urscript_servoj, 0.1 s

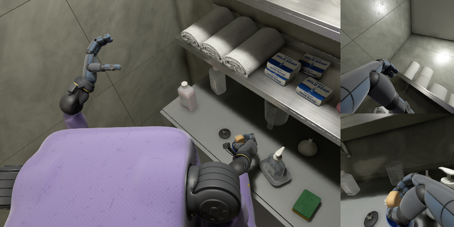R joints -24 12 1 118 -18 -39 99, 392 -325 139, 69 36 -63, 46 -89 -1, 30, tips 17 15 106, 26 61 106, 7 61 106. L joints 28 1 -15 136 23 -51 72, 432 57 610, 33 -94 9, -84 -34 -43, 83, tips 17 11 104, 26 -92 107, 7 -92 107. Torso joints 528. Camera -187 -301 1120, 58 23 -78, 10 -97 -21
servoj([-0.4126, 0.2147, 0.0255, 2.0580, -0.3094, -0.6802, 1.7268]) # right
rq_move(162) # right
set_thumb([0.017, 0.015, 0.106]) # right
set_index([0.026, 0.061, 0.106]) # right
set_middle([0.007, 0.061, 0.106]) # right
servoj([0.4811, 0.0135, -0.2681, 2.3816, 0.4028, -0.8908, 1.2629]) # left
rq_move(0) # left
set_thumb([0.017, 0.011, 0.104]) # left
set_index([0.026, -0.092, 0.107]) # left
set_middle([0.007, -0.092, 0.107]) # left
set_torso([0.528])

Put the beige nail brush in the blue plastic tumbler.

servoj([-0.4120, 0.2284, 0.0071, 2.0039, -0.3544, -0.6377, 1.7888]) # right
rq_move(208) # right
set_thumb([0.019, 0.039, 0.100]) # right
set_index([0.026, 0.044, 0.101]) # right
set_middle([0.007, 0.051, 0.104]) # right
servoj([0.4829, 0.0131, -0.2679, 2.3816, 0.4026, -0.8924, 1.2636]) # left
